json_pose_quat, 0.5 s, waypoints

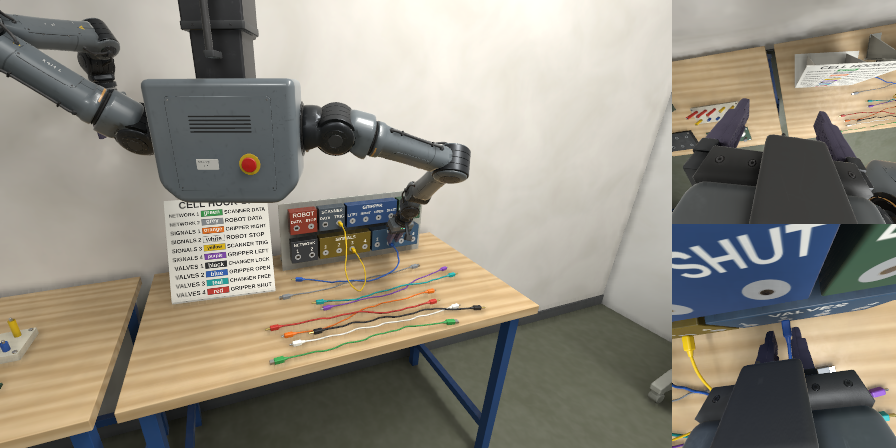R 478 -477 109, 48 19 -85, 36 -93 0, 23. L 242 438 572, 10 -2 -99, 2 -100 2, 94. Base. Camera -850 -263 714, 93 2 -38, 2 -100 0
{"right": {"position": [0.478, -0.477, 0.109], "rotation": [0.049, -0.947, -0.177, -0.265], "gripper": 0.023}, "left": {"position": [0.242, 0.438, 0.572], "rotation": [0.008, 0.999, 0.009, 0.051], "gripper": 0.094}, "base": [0.000, 0.000, 0.000]}

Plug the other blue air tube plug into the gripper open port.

{"right": {"position": [0.420, -0.387, 0.231], "rotation": [0.101, -0.896, -0.351, -0.253]}, "left": {"position": [0.243, 0.438, 0.572]}, "base": [0.000, 0.000, 0.001]}
